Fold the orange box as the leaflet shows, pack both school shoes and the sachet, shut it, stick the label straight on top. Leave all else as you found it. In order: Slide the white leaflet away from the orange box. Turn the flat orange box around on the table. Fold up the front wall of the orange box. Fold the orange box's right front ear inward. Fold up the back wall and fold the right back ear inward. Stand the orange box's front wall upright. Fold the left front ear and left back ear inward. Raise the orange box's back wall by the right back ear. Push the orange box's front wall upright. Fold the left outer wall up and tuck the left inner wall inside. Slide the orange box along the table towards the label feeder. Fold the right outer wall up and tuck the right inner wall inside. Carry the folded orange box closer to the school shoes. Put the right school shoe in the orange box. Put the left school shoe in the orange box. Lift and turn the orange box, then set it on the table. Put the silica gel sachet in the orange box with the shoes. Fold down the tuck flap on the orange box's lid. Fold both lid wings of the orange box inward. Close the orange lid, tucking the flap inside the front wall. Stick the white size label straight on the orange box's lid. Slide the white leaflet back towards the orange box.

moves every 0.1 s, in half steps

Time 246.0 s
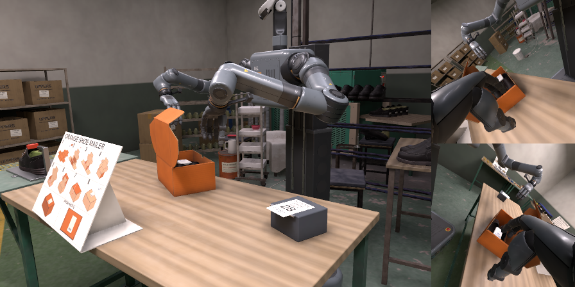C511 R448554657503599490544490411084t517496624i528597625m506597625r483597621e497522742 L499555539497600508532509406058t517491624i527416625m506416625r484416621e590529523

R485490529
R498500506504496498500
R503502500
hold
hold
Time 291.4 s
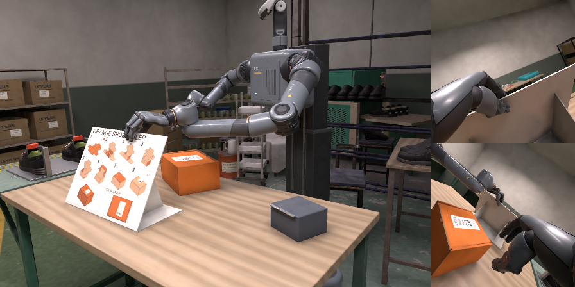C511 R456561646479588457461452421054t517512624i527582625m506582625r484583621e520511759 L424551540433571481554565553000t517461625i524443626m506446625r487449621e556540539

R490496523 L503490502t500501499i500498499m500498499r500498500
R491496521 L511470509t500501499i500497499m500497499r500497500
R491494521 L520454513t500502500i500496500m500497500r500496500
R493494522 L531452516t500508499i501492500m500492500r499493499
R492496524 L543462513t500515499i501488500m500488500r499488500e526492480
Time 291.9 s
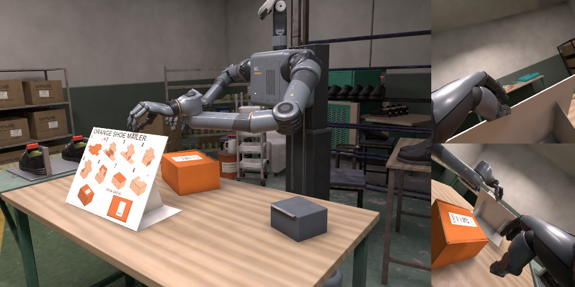C511 R453560652479588457461452421064t517507624i527587625m506587625r484587621e522503760 L429542544432571481554565553013t517467624i525437625m506440624r486442621e558539537

R490496523502502501500 L566470503t500517499i501485500m500485500r499484500e549494472
R491494518 L591478494500498500500t500517499i502483500m500484500r498483500e574496466
R497496510 L617482487t500515500i502483500m500483500r498481500e601494462
L632484481t500512500i501487500m500486500r499485500e622486463
L634488478i501494500m500491500r499490500e633474469
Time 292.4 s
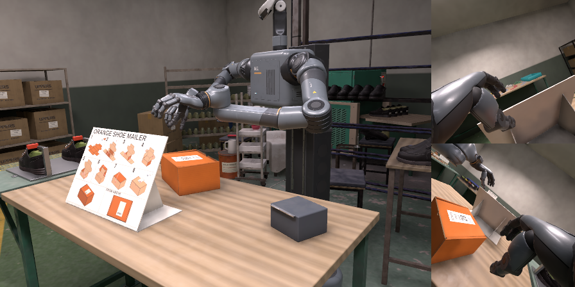C511 R452559655479588458461453421064t517506624i527587625m506587625r484587621e523499760 L458536541432571481553565554060t517491624i527413625m506415625r484416621e581537528

L627492477i500499500e631462478
R499500502 L609496481i500501500e617456487
L589498486e599454496
R499500502 L573502488e582456503
L557504489e569462506
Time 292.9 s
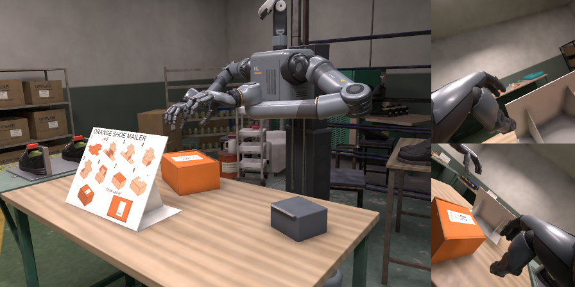C511 R452559655479588458461453421064t517506624i527587625m506587625r484587621e523499760 L483535537433571481554565554064t517493623i527413625m506413625r484413621e611526525

L533504493e540476504
hold
hold
L498500499
hold
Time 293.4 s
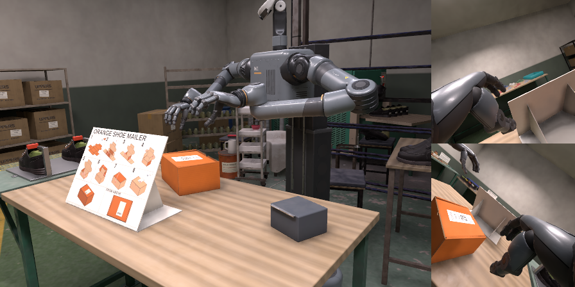C511 R452559655479588458460453421064t517506624i527587625m506587625r484587621e523499760 L486536537433572481554565554064t517493623i527413625m506413625r484413621e616523526

hold
R501500498
hold
R500500500
hold
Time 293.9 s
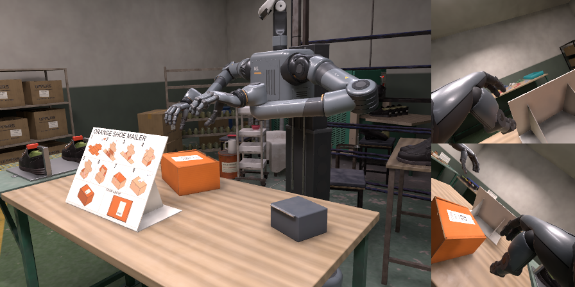C511 R452559655479588458460453421064t517506624i527587625m506587625r484587621e523499760 L486536537433572481554565554064t517493623i527413625m506413625r484413621e616523526

hold
hold
hold
hold
hold
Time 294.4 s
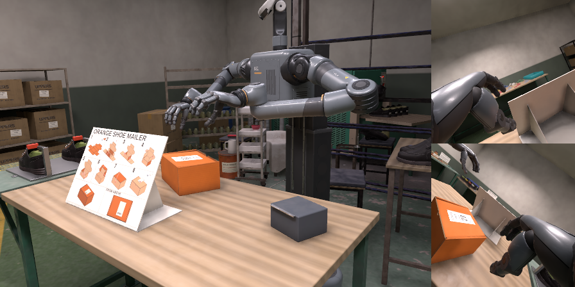C511 R452559655479588458461453421064t517506624i527587625m506587625r484587621e523499760 L486536537433572481554565554064t517493623i527413625m506413625r484413621e616523526

done
